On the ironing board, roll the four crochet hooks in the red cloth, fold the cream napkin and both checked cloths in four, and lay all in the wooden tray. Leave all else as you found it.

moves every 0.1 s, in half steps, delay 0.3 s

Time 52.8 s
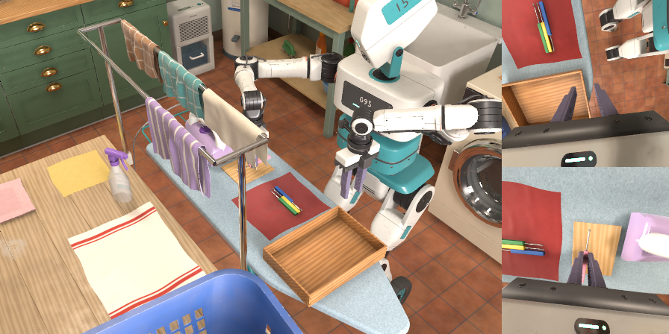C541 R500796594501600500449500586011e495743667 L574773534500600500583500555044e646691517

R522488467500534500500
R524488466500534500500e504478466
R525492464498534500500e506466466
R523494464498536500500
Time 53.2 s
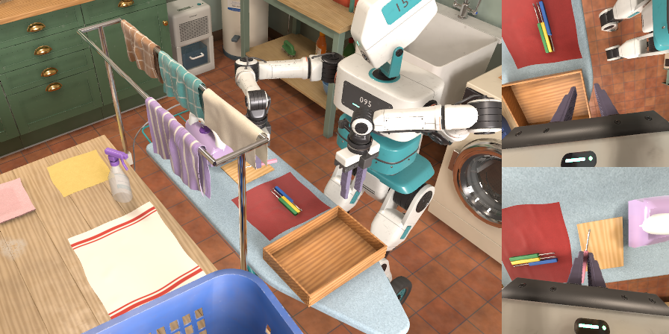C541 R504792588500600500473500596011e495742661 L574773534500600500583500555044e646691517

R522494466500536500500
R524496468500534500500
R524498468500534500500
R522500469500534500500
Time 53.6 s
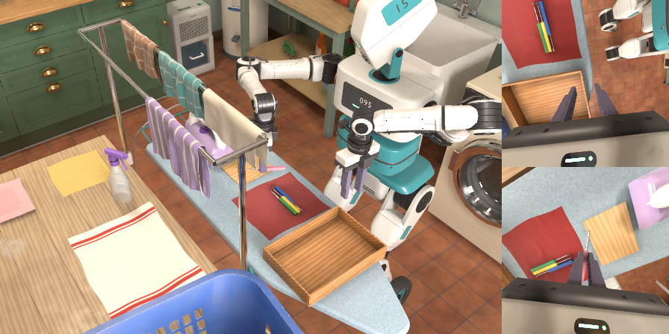C541 R509790580500600500500500600011e496737653 L574773534500600500583500555044e646691517

R520502471500534500500
R520502471498536500500
R522502469498536500500
R522504469500534500500
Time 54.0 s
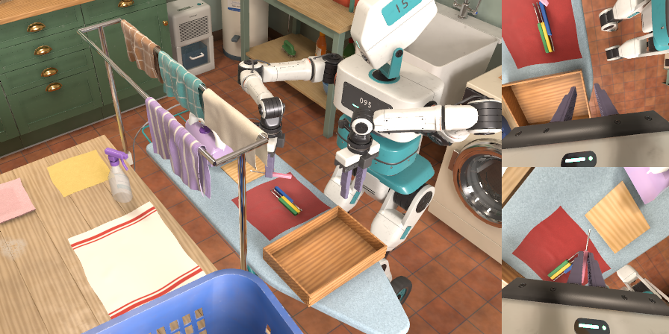C541 R514790573500600500526500597011e498736645 L574773534500600500583500555044e646691517

R520506471500534500500
R518508473500534500500
R520508473500534500500
R520510475500534500500
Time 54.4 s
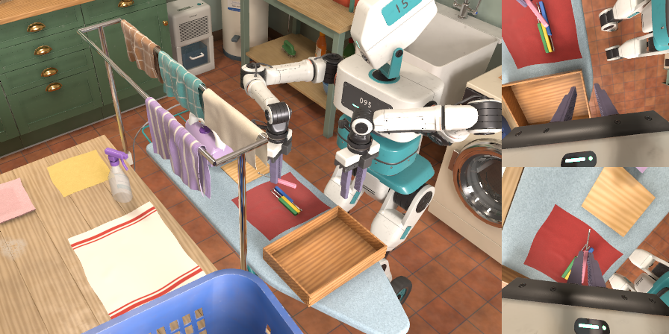C541 R519790567500600500551500586011e501735638 L574773534500600500583500555044e646691517

R518512477500534500500
R513518481498526500500
R511524485498518500500
R507522492500510500500
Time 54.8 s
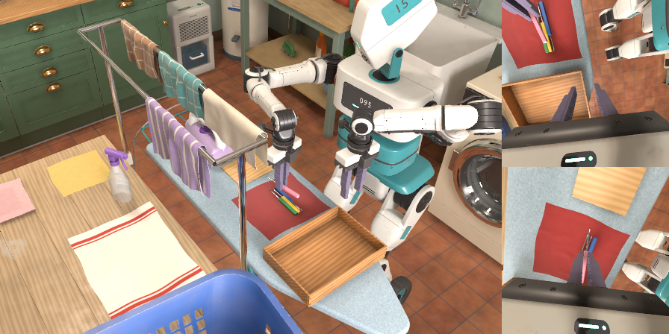C541 R523792561500600500572500569011e503735632 L574773534500600500583500555044e646691517

R504516496500504500500
R502510498
hold
hold
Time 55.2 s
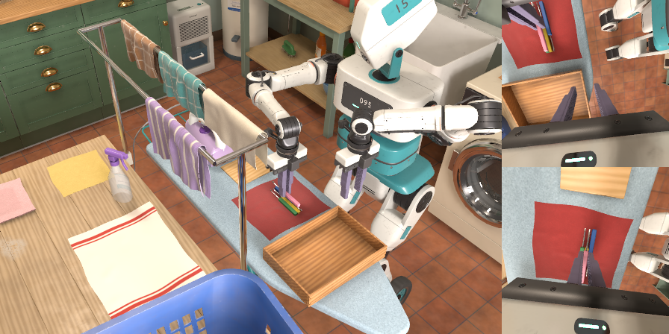C541 R526797557500600500582500557011e505737629 L574773534500600500583500555044e646691517

hold
R500500500
R500502498
R500506498
R498510498
R498510500
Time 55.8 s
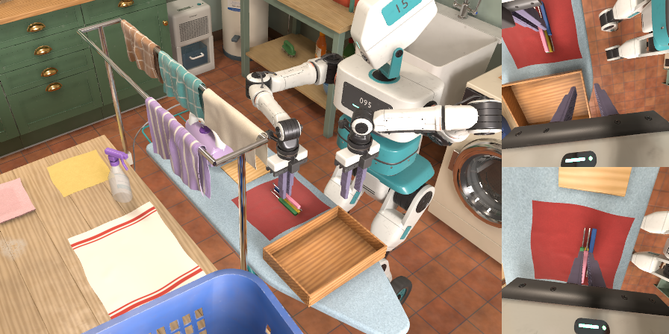C541 R526798557500600500582500557011e505738629 L574773534500600500583500555044e646691517

R500508500
R500504500
hold
hold
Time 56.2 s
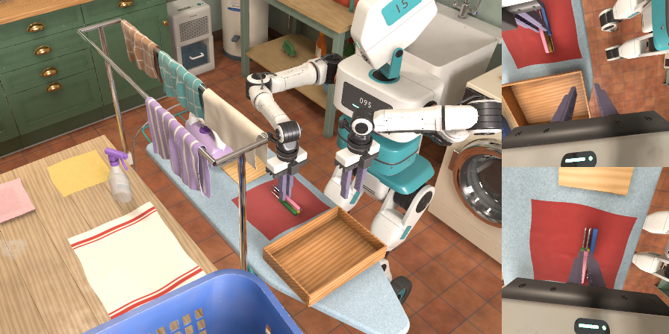C541 R526800557500600500582500557011e505739629 L574773534500600500583500555044e646691517

R500500500500500500511
hold
hold
hold
hold
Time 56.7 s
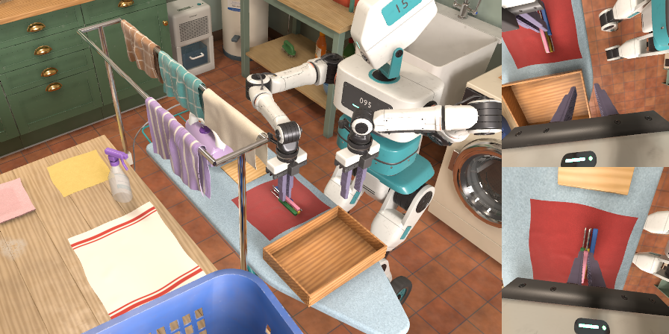C541 R526800557500600500582500557013e505739629 L574773534500600500583500555044e646691517

hold
R500492500 L496504502500500500497
R500484500500500500503 L490510505
R498476504 L481520513
R497474508500500500507 L475526518
R501482520 L466530524
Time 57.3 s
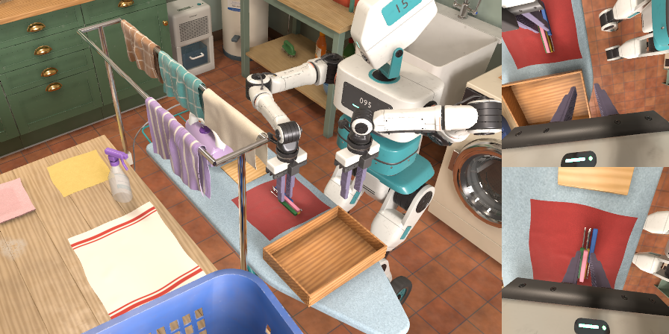C541 R526800557500600500582500557022e505739629 L574774534500600500583500555044e645691517

R504494530502500500505 L460532527
R505498542 L458532533500498500500
R508498551500500500504 L458530533
R510498553 L460530533
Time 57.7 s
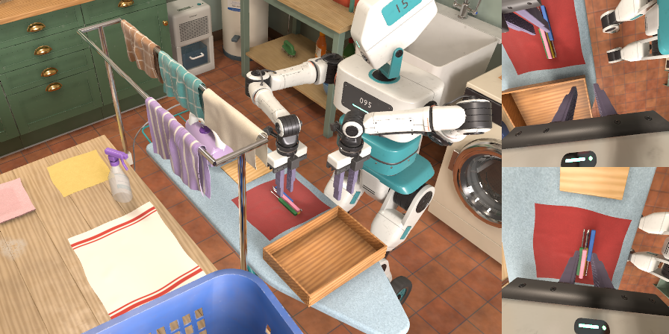C541 R526795559500600500582500557029e504737631 L568779538500600500583500555041e638692518

R512500551e485490539 L460534529500498502500
R511502543e493444538 L466538526
R507506537e502418534 L472540522
R506516530e506436525 L479542519
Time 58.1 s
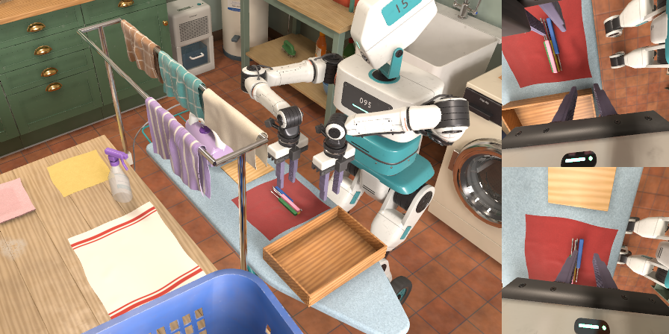C541 R527794568500600499582501557038e500737639 L560785544501600500583500556041e625693522

R504524522502500498503e507456517 L481540515
R503520514e505472508 L487530509
R502512506e504484504 L494516506
R502506502 L498506502
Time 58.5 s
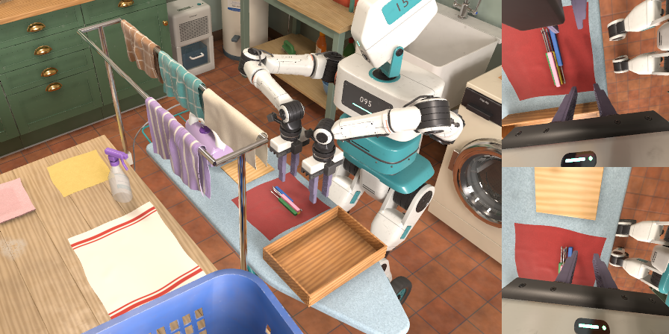C541 R529796577499600500582501557038e500724647 L553794550500600500582500557041e615695524

R500502500500500500503
R500500500
L500500500
hold
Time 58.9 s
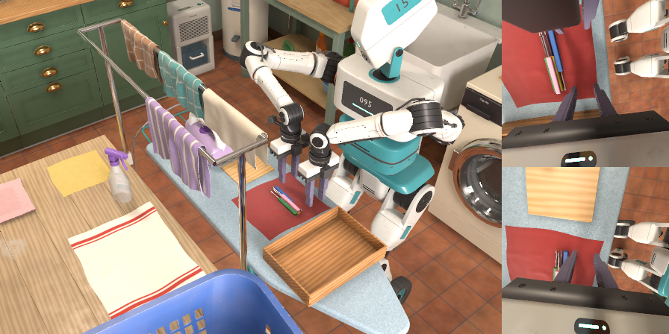C541 R530800580500600501582500557041e501719648 L550800552500600500582500557041e611698525

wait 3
R500504500 L500504500
R500508500500498500500 L502510500
R502514502500494500500 L502516502
R504518502500494500500 L502518502
R502516502498496500500 L502516500
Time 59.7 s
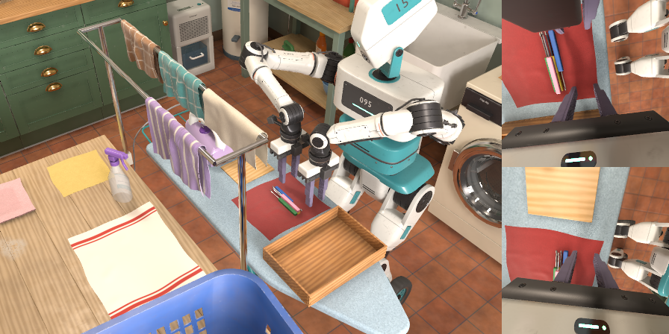C541 R530800580500600500582500557041e501720648 L550800552500600500582500557041e611698525

R500512502498496500500 L502510500500498500500
hold
L500502500
hold
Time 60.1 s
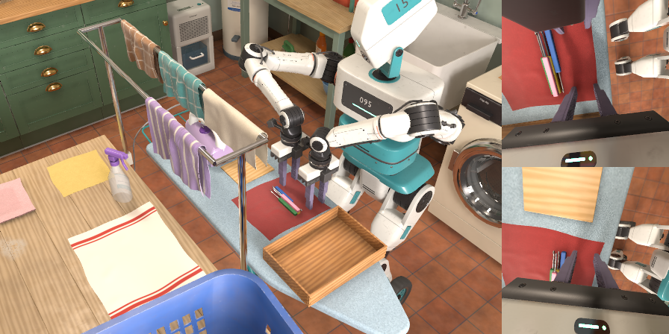C541 R530803580500600500580500560041e500721648 L551803552500600500582500557041e610699525

L500500500
R500500500
R500502500 L500502500
R500504500 L500504500
R500504500 L500506500
L500506500
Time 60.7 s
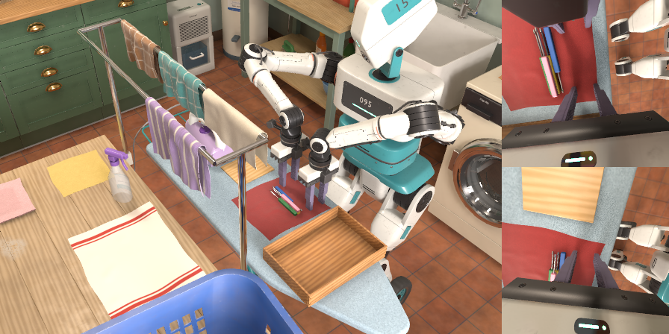C541 R530804581500600500579500561041e500722648 L551804552500600500582500557041e610699525

R500504500 L500506500500500500497
L500506500500500500496
L500506500500500500508
R500504500
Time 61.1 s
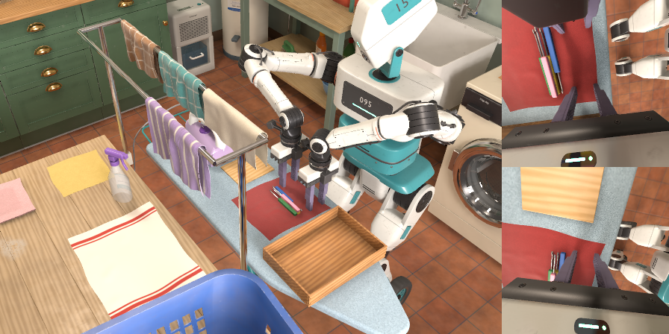C541 R530805581500600500579500561041e500722648 L551805552500600500582500557041e610699525

R500504500500500500497
R500506500500500500494 L500506500500500500494
hold
R500504500
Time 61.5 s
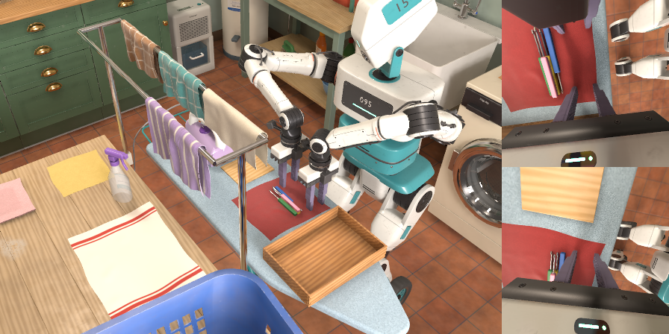C541 R530805581500600500579500561041e500722648 L551805552500600500582500557039e610699525

hold
R498504500500500502494
L500506500500500500495
R498506498
R498506498500500500500
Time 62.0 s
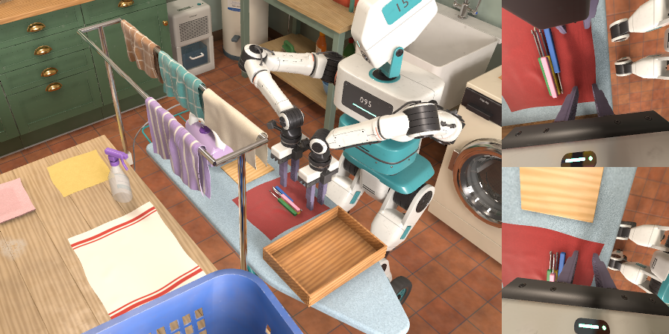C541 R531805581500600500579500561035e500722648 L551805552500600500582500557033e609699525

R498504498500500500494 L500506498500500500494
hold
R498506500500500500495 L500506498500500500496
hold
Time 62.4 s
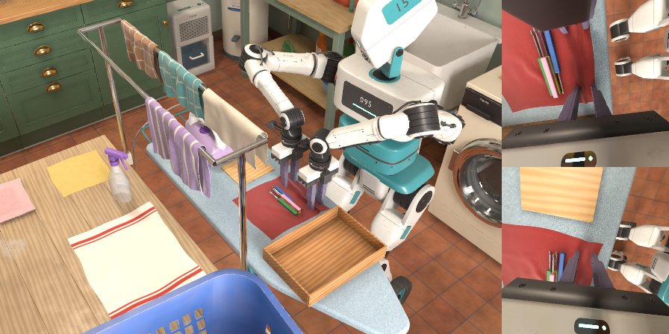C541 R531805581500600500579500561030e500722647 L551805552500600500582500557028e609699525

R498504500500500500494 L500506498500500500494
hold
R498506500500500502496 L500506498500500500495
hold
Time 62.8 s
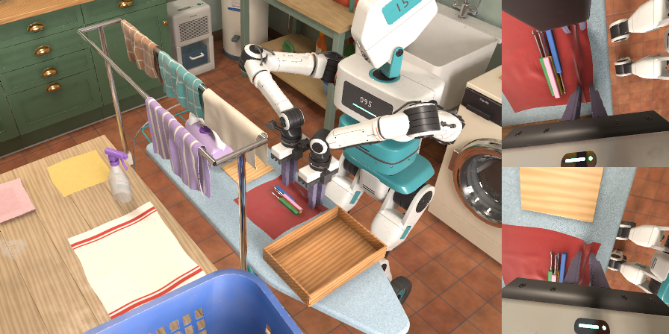C541 R531805581500600500579500561019e500722647 L551805552500600500582500557019e610700525

R498506500500500500497 L502506500500500498497
hold
R498506500500500500497 L500506498500500500497
hold
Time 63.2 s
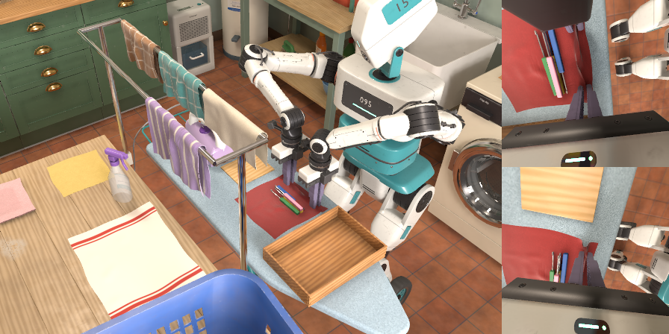C541 R531805581500600500579500561009e500722647 L551805552500600500582500557008e610700525

hold
L502506498498500500504
hold
R498506500500500500504 L500506498500500498500
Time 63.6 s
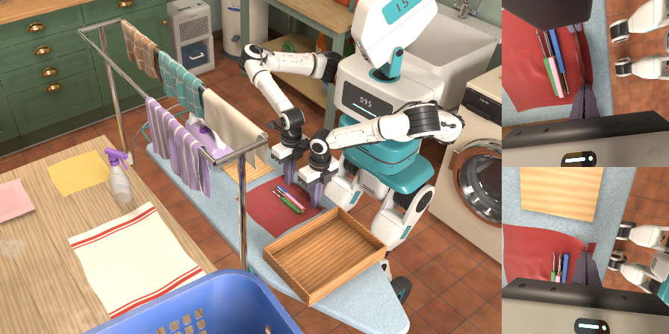C541 R531805581500600500579500561002e500722647 L551805552500600501582500557001e610700525

hold
hold
hold
hold
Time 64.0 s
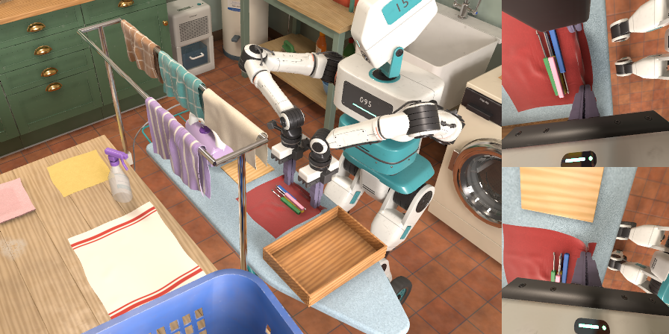C541 R531805581500600500579500561002e500722647 L551805552500600500582500557001e610699525

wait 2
R498502500 L502504498
R496498500 L500500498
R496490500502500498500 L500492498500500498500
R496484498 L498484498502502496500
R496480496504500496500 L496480498502502494500
R494480496506502494500 L494482494502500494500
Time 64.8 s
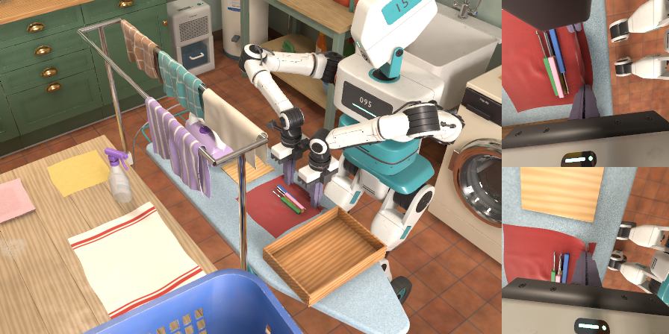C541 R530805580500600500579500561002e500722648 L550805552500600500582500557001e610700525

R488482493507502492500 L491482491505500492500
R487482491507500492500 L487482491507500490500
R485486491507500490500 L485486491507500490500
R485490491507500490500 L485492489507500490500
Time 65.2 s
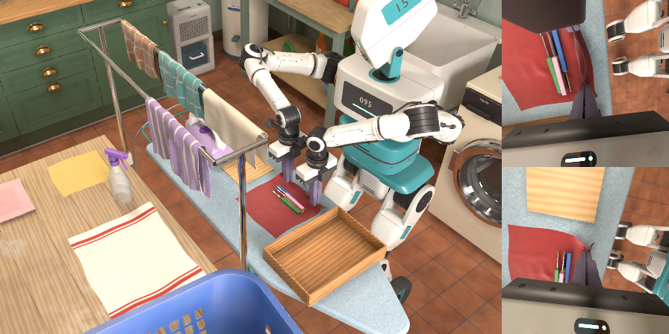C541 R529801580504600503579495561002e500721647 L550801551504600502582496557001e609700525

R483494489507500490500 L483494489507500490500
R483496487507500490500 L483496489507500488500
R483498489507500490500 L481496487507500488500
R481498489507500490500 L483498487507500490500
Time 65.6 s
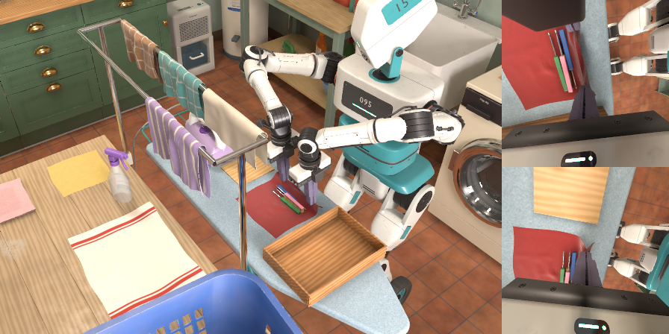C541 R526797578511599508579486560002e501722645 L546797549511599508582487556001e606704524

R483500487507500488500 L483500489507500490500
R483502489509500489500 L483502489507500488500
R483502491507500490500 L485502489507500490500
R487500491505500492500 L487502491505500492500
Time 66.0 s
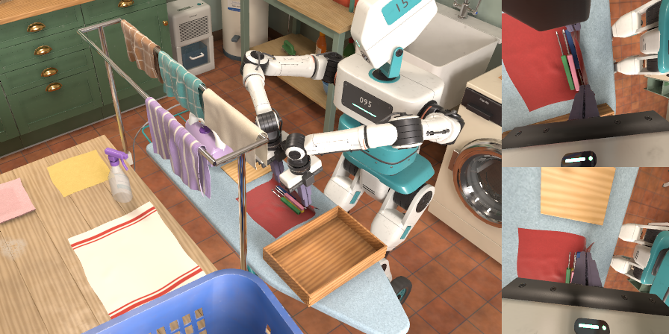C541 R522796575519597513577477559002e502725640 L543797546519597513580477555001e601709525

R492500493504500496500 L490502493502500494500
R494502498502500498500 L494502496502500496500
R496502498
hold
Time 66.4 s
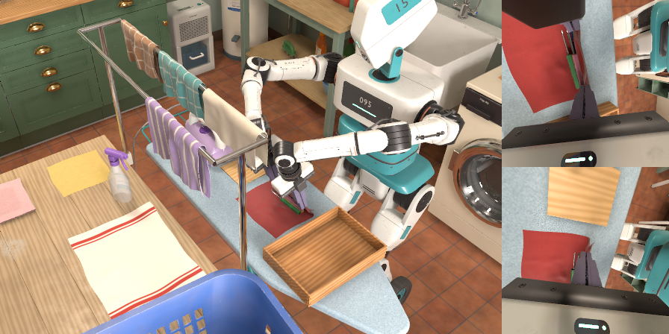C541 R519797573526595518575469558002e503728635 L539797544526595518578469554001e594716528

hold
R500500500502500500500
L500500500
hold
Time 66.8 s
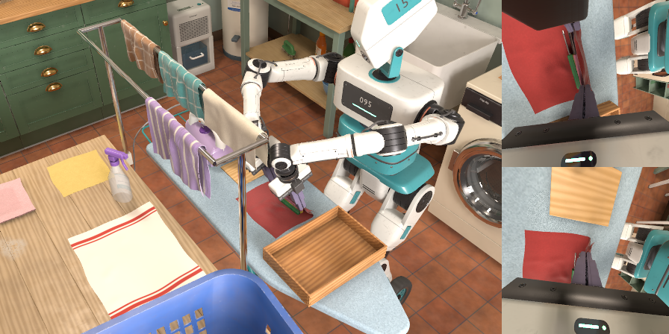C541 R518797572528594519575466557002e503728634 L538797543528594519578466553001e593718529

hold
R498500500 L498500498
R496502498 L494502496
R492504495498500500500 L490502495498498500500
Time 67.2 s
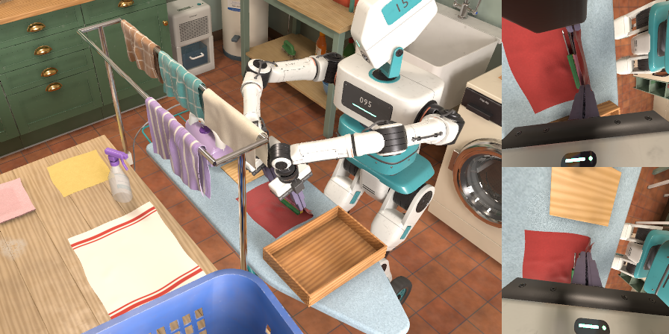C541 R518797572528594520575466557002e504728633 L538797543528594519578466553001e593718529

R490504493498498502500 L488502493498498502500
R490502493 L490502493
R494502496 L494502496
L496500498
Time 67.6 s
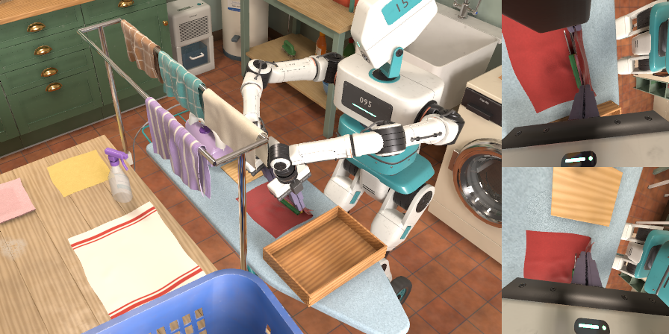C541 R517797571528594520575466557002e504729633 L537797543528594519578466553001e592719530

hold
L500500500
hold
hold
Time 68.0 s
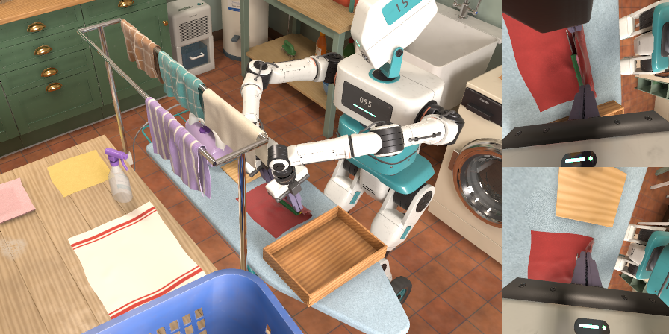C541 R516798570527594519574467558002e504729632 L536797542527594519577467554001e591719530

R500500500498500500512 L500500500500500500512
hold
R500500500500500500500
hold
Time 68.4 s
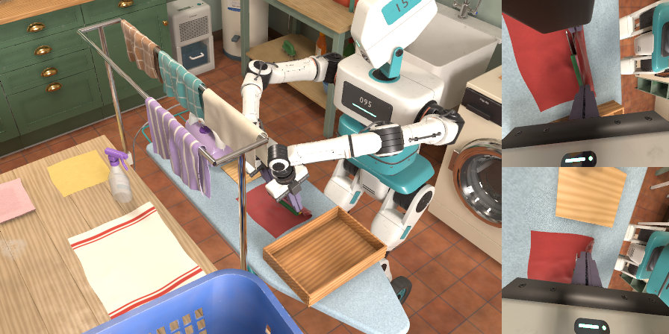C541 R516798570527594519574467558002e504729632 L536797542527594519577467554001e591719530

R500500500
hold
hold
hold
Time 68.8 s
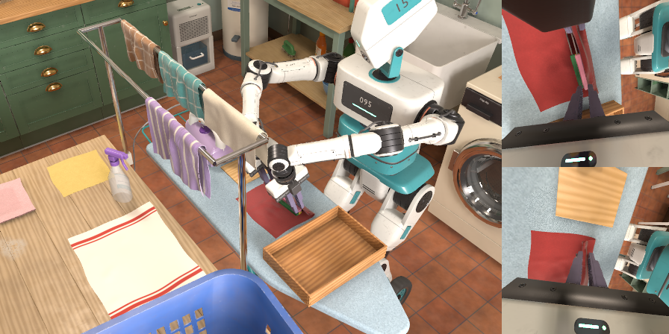C541 R516798570527595518574468558014e504729633 L536797542527595519577467554013e591719530

R498500498500500502500 L498500498498500502500
R494500496498500504500 L494500496498500504500
R490500493495500508500 L490502493495500508500
R485502489493500510500 L485502491493500512500
R481502487491502511500 L483502487491500513500
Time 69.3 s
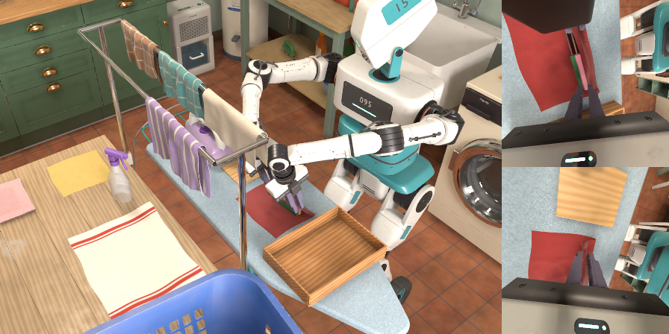C541 R515798570526595518575468558014e504729633 L535797541526595518578469554013e591719530

R479502484489502515500 L479504484491500513500
R477506484489500515500 L477508484491500515500
R477512484491500515500 L477512484489500515500
R475510482491500515500 L475508482489500513500
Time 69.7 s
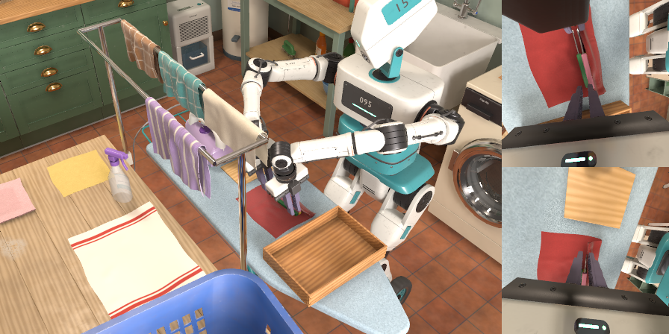C541 R512798568518598512577478559014e504728634 L532798539518598512580478556013e593717529

R473502482491500513505 L473502482491500513505
R473496484491500509500 L475496484493500512500
R477492484493500508511 L477492484495500508511
R481484487 L479486486496500506500
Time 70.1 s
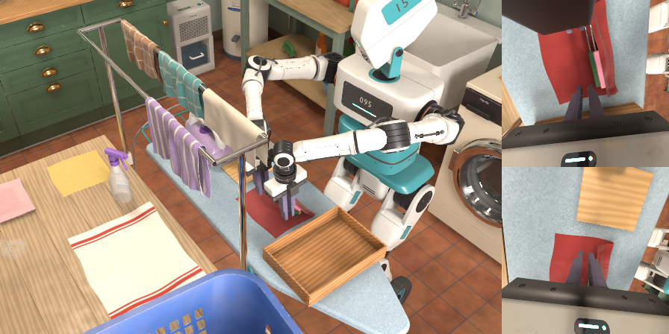C541 R507800564507600505579492561014e503726635 L526800535507600505582491557013e594715529

R483480487498500504509 L485480489498500504504
R489478491 L489476491
R492476495498500502500 L490476493498500502500
R494482496 L494482498
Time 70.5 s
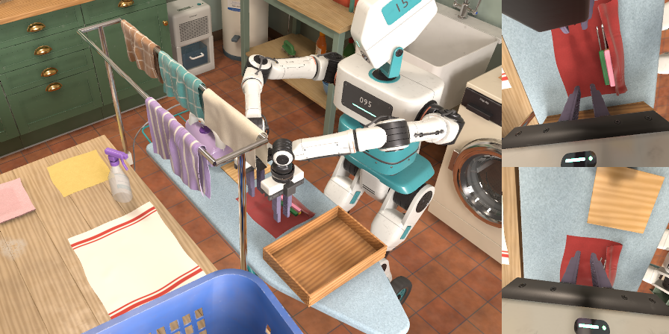C541 R502797561502600501579497561029e504725635 L522797532501600501582498557028e594714529

R496488498500500502500 L496488500
hold
hold
R500500500
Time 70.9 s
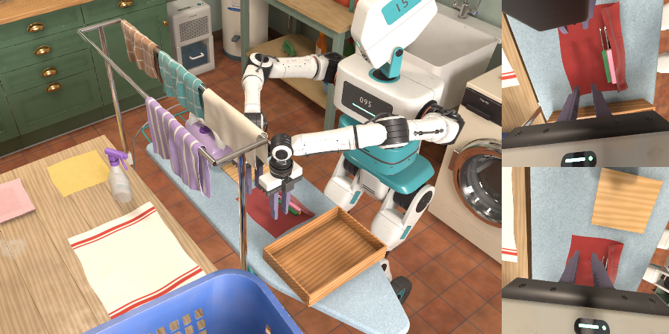C541 R500793559501600500580499561029e505723634 L520793531500600500582500557028e594713531

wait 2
R502500504 L506500500
R505500508 L514500503
R511500515 L524500508
R519500521500500500496 L535500513500500502496
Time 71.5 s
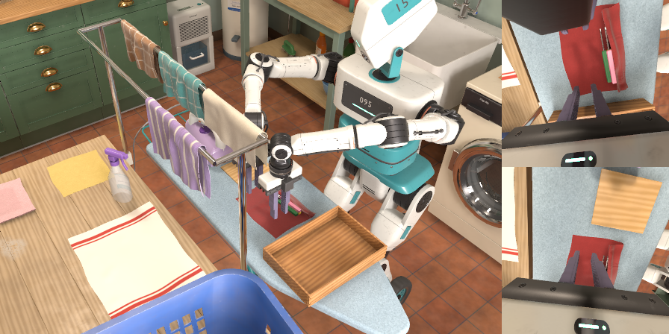C541 R500792559500600500579500561029e505723634 L520792531500600500582500557028e594713531

R522502526 L543500515
R524502530500498500494 L547502517500502500494
R526504532 L547504517e531472490
R526504532 L545504519
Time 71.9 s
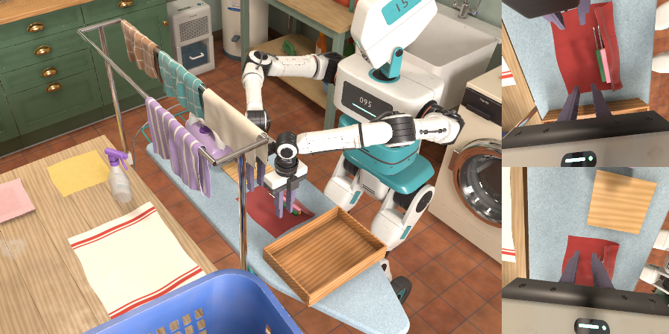C541 R502792562500600500579500561029e504722637 L525793532500600500582500557028e598709528

R528506532 L545506521
R530512532e494492528 L545510521
R528520532 L541520521
R524528528 L535528519
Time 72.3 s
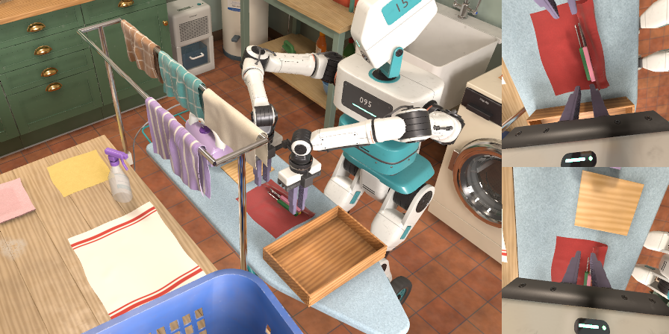C541 R508793569499600500579501562023e501721644 L535793537499600499583501556022e606703525

R515534515500500498497 L521532512
R506534504 L508534503
R500526502 L502528500
R500518502 L500518500
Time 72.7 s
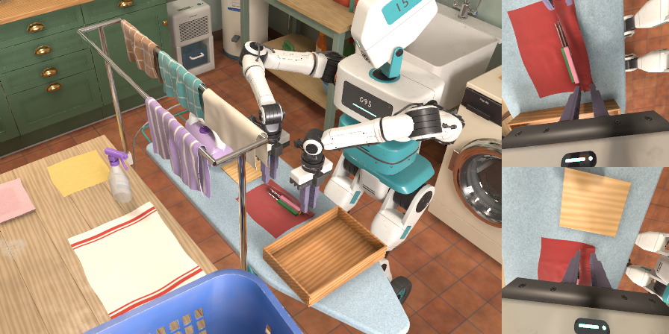C541 R514797576500600500579500561023e500721649 L544798541499600500583501556022e611700523

R500508500 L500508500500500500497
hold
hold
hold
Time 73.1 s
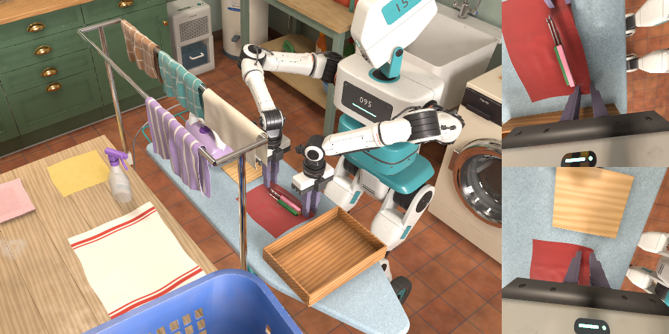C541 R515803577500600500579500561020e499723649 L545803542499600500582501557023e610702523

hold
hold
hold
R500502500
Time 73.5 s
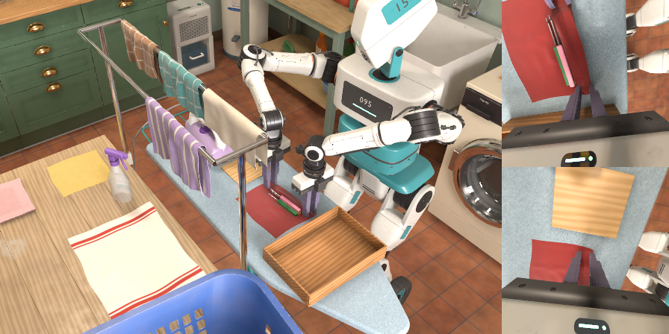C541 R515804577500600500579500561020e499723649 L545803542499600500582501557019e610702523

R500504500
R500504500
R500504500
R500506500
R500506500
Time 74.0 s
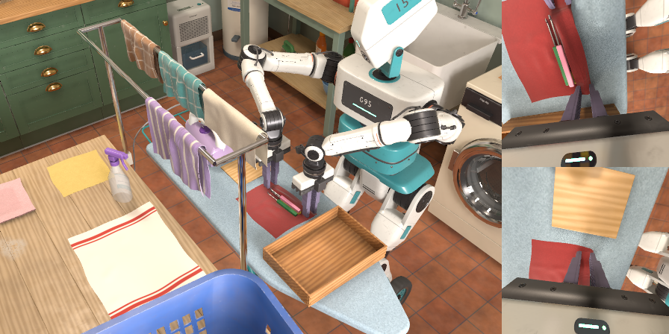C541 R515804577500600500579500561020e499724649 L545803542499600500582501557019e610702523

R502504500 L502502500
R504506502 L504504502
R508506505 L506502504
R510504507 L508502505
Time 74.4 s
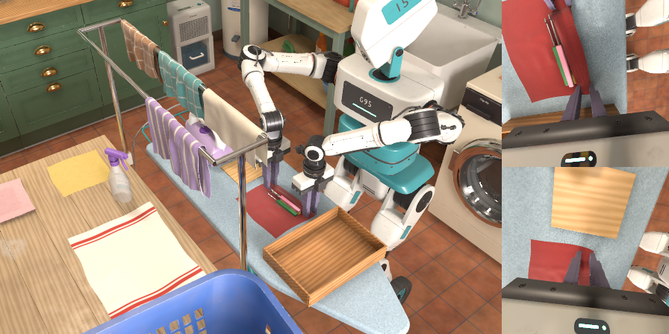C541 R515805577500600500579500561020e499724649 L545803542499600500582501557019e610702523

R511504509 L510500507
R511504509 L510502507
R511504509 L510502507
R511506509 L508502505
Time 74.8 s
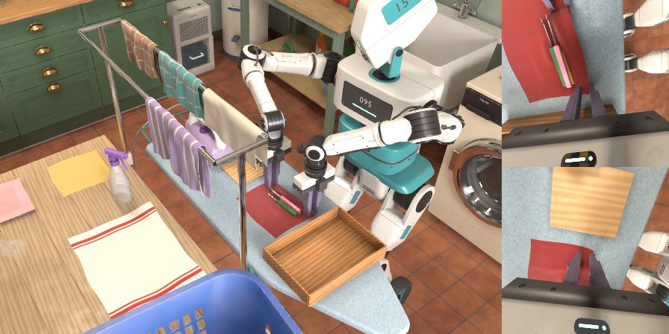C541 R516805577500600500579500561020e499724650 L546804542499600500583501556020e610702523

R511506509 L508502505
R511506509 L510502507
R511506509 L510502507
R513506509 L508502507
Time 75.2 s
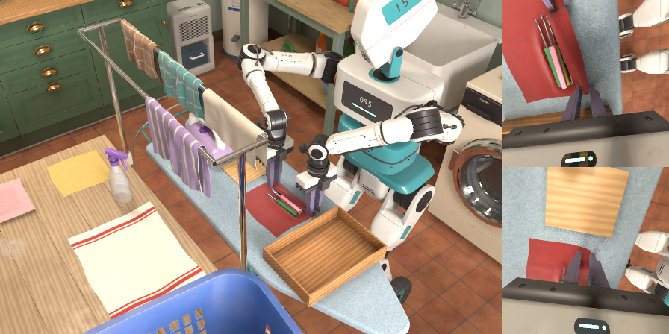C541 R517805579500600499579501561020e499723650 L548804544499600500583501556020e611701523

R513506509 L508504507
R511506509 L510506507
R511506509 L512504507
R513506509 L512504507
